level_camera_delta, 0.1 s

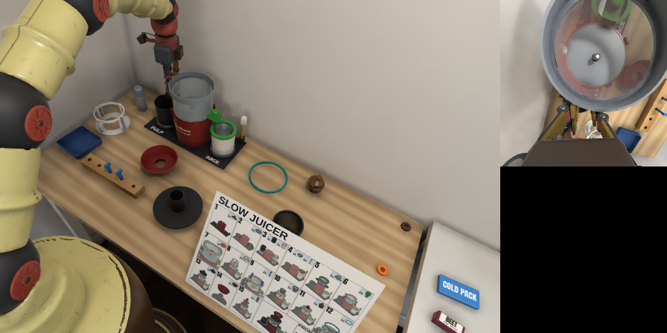R -209 717 910, -1 100 0, -19 0 -98, 20. Base. Camera 904, 7 78 63, 100 -9 0

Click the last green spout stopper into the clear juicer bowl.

R500501500500500500515 B500500500
